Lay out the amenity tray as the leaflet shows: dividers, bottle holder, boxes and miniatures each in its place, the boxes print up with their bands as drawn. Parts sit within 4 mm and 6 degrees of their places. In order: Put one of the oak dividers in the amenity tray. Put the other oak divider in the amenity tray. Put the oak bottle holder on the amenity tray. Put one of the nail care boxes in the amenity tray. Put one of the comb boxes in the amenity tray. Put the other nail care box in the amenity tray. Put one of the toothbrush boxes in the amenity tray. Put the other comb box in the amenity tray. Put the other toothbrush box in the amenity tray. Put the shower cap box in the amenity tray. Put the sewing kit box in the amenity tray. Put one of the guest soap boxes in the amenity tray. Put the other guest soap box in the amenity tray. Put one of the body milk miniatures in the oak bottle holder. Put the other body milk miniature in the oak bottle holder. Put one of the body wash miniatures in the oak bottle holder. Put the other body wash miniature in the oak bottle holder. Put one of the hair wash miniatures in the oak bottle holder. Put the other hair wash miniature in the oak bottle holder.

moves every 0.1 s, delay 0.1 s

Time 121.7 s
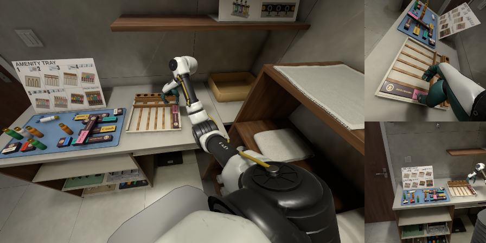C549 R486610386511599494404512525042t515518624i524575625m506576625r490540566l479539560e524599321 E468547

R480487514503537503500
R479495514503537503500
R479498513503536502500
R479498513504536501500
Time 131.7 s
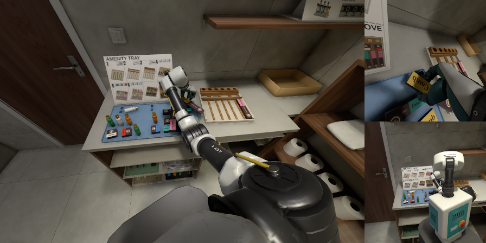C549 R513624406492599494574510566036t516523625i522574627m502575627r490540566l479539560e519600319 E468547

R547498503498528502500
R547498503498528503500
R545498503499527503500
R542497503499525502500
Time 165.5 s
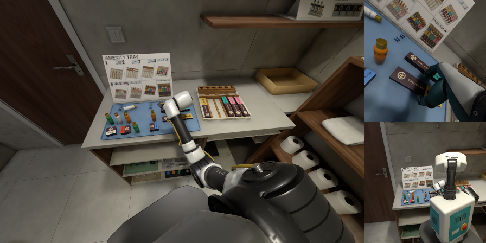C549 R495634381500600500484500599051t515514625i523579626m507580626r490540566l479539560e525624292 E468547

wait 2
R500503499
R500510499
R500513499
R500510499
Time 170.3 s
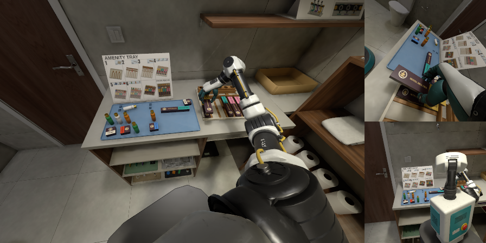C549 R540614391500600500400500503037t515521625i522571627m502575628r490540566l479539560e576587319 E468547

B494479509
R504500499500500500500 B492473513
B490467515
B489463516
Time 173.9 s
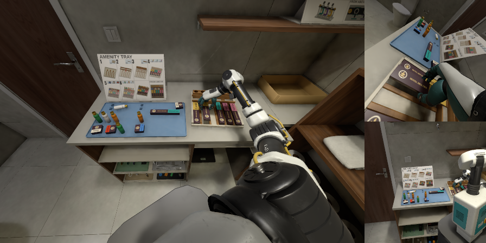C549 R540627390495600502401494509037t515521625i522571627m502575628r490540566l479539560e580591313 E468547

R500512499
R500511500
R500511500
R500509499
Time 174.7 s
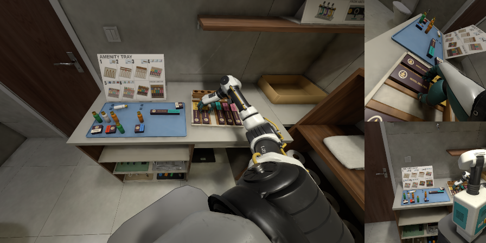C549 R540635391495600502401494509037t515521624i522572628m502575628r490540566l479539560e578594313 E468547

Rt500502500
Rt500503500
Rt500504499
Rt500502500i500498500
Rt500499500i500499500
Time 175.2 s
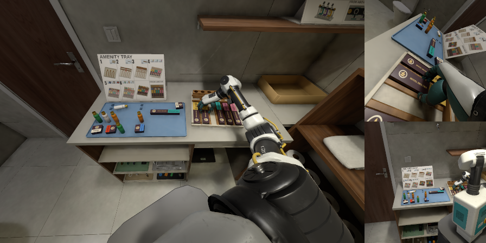C549 R540635391495600502401495509037t515522624i522572628m502575628r490540566l479539560e578594313 E468547

R499499498t500497500i500502500m500502500
Rt500495500i499504499m499505500
Rt500493500i499509498m501505499
Rt500493500i501506498m503501498
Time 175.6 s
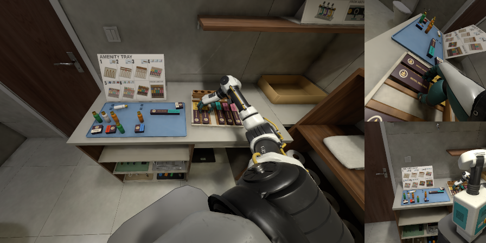C549 R540635391495600502401495509041t515520624i522575627m502577628r490540566l479539560e578594313 E468547

Rt500493500i502501499m503499498
Rt500498500i502498499m503498498
R499492499t500503500i502497500m502498499
R499480499t500505500i501498500
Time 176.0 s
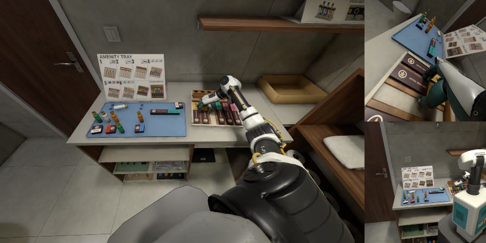C549 R540636391495600501401494509048t515514624i523577625m505576625r490540566l479539560e578594312 E468547

R496473499500502500500
R489476498500506500500t500502500
R479485498500513500500
R468493498500521499500
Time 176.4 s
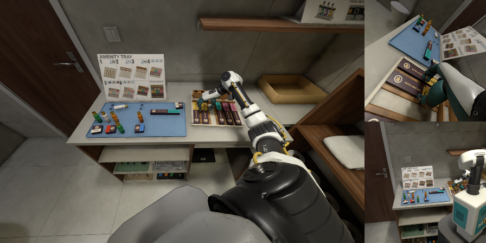C549 R537628391495600502401495514043t515518624i524576626m506575625r490540566l479539560e580592312 E468547

R460497499500526499500
R455499499500528499500
R454499499500529499500
R453498500499530499500
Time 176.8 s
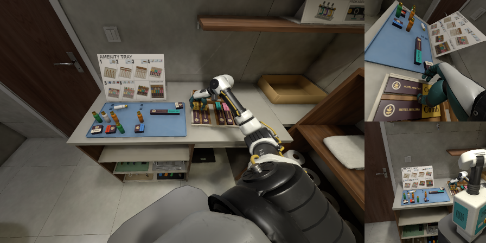C549 R522627391497600503412496548043t515518624i524576626m506575625r490540566l479539560e571603309 E468547

R454497500499531500500
R454498500500531499500
R455499500500530499500
R454499499499530499500
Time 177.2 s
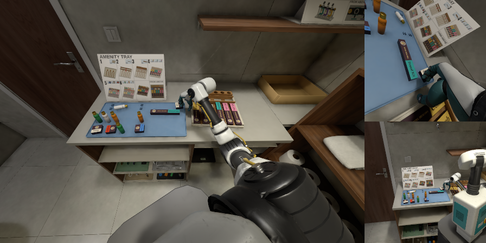C549 R504627391498600502439497579043t515518624i524576626m506575625r490540566l479539560e543616306 E468547

R454499499499530499500
R454498499499530499500
R457498499499528499500
R463498499499524499500
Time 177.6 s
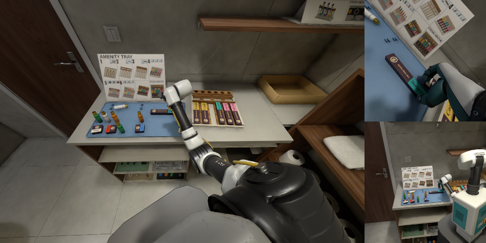C549 R486627392499600501477499597043t515518624i524576626m506575625r490540566l479539560e514616302 E468547

R473503499499518499500
R485511499500510499500
R494514499500505499500
R498509499
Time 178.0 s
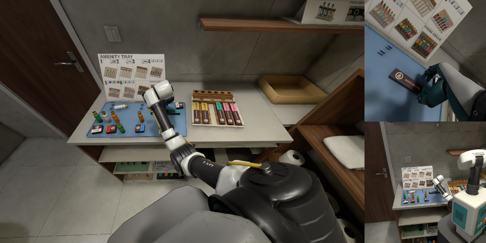C549 R476630392500600500498500600043t515518624i524576626m506575625r490540566l479539560e505613299 E468547

R499503499
hold
hold
hold
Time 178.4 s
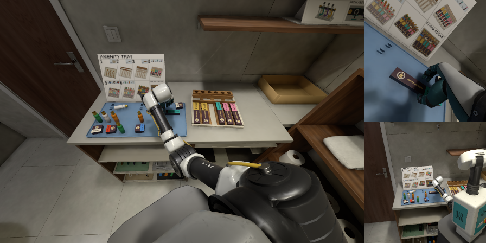C549 R476632392500600500499500600043t515518624i524576626m506575625r490540566l479539560e504613299 E468547

hold
R501500499
R501506499
R500512498
R500512498
R500506499
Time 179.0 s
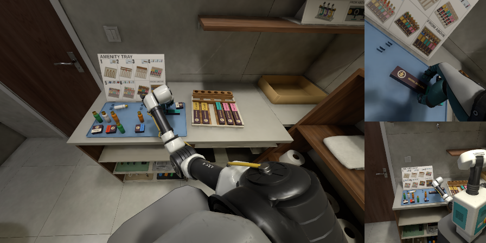C549 R476635392500600500499500600043t515518624i524576626m506575625r490540566l479539560e505615298 E468547

R500501499
hold
hold
R499498499
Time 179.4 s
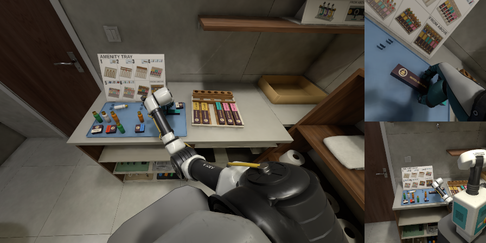C549 R476637392500600500499500600043t515518624i524576626m506575625r490540566l479539560e506615298 E468547

hold
Rt501507500i498498500m498497501
hold
Rt501507500i499498500
Rt501505500i500498500m499497500
Rt500503500i500498500m499497500
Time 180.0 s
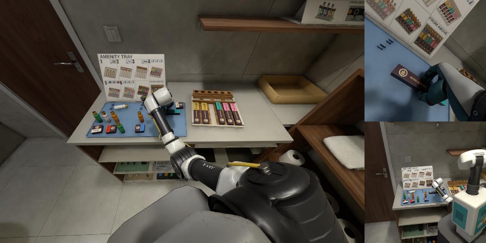C549 R476637392500600500499500600032t516526624i523574626m504572626r490540566l479539560e505615298 E468547

Ri500498500
Ri500498500m500497500
Ri500498500
Rt500502500i500498501m500497501
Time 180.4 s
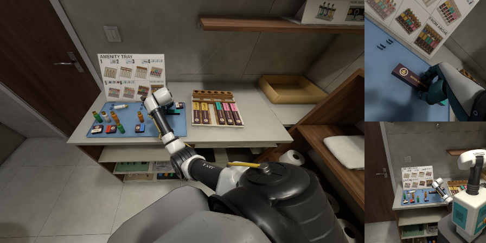C549 R476637392500600500499500600029t516527625i523571626m504570626r490540566l479539560e505615298 E468547

Rt500503500i500498501
Rt500504499i500498500
Ri500498500m499497500
Rt499503499i499498500
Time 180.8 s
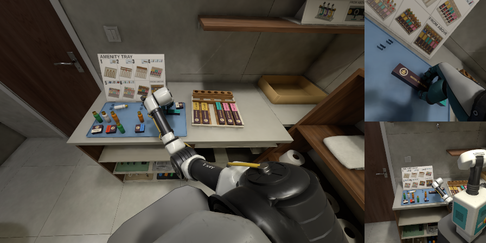C549 R476636392500600500499500600027t516527624i523570626m503569628r490540566l479539560e505615298 E468547

R500497499t499503499m500497500
R502490498500499500500t499504499
R507481498500496500500
R516469499500491500500
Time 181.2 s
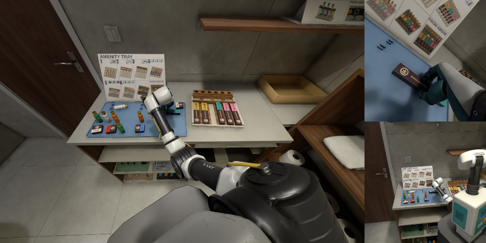C549 R477633391500600500497500600027t515527624i522569627m503569628r490540566l479539560e506614298 E468547

R527463499499485500500
R538470499498479500500
R545483499497475500500
R548493499497472499500
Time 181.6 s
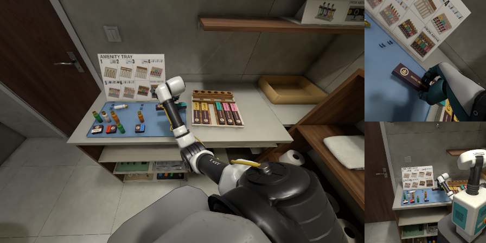C549 R491623392501600498471503596027t515527624i522569627m503569628r490540566l479539560e522615306 E468547

R548497498498472499500
R547498498498472499500
R547498498498472499500
R548498498497472499500
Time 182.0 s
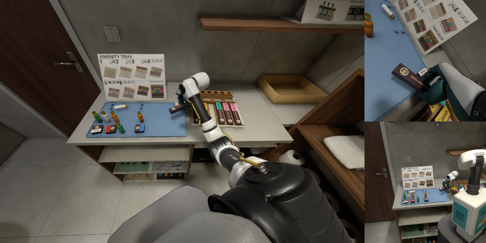C549 R510623391505600496437506577027t515527624i522569627m503569628r490540566l479539560e550611311 E468547

R548498498498473499500
R548498498498473498500
R547499498498473498500
R547498498498472498500
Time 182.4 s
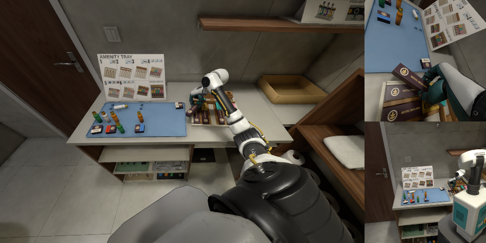C549 R529623391509599496413510548027t515527624i522569627m503569628r490540566l479539560e572598313 E468547

R547498498499472498500
R544498498500474498500
R539498498500477498500
R528498498500483499500
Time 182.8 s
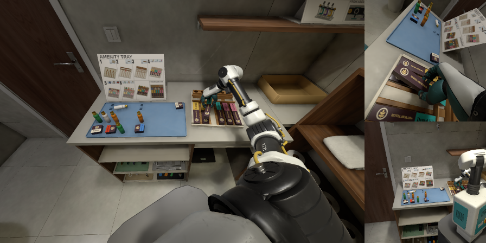C549 R547623391513599499402513514027t515527624i522569627m503569628r490540566l479539560e578589315 E468547

R517498498500490499500
R509498498500495499500
R504498498500497499500
hold
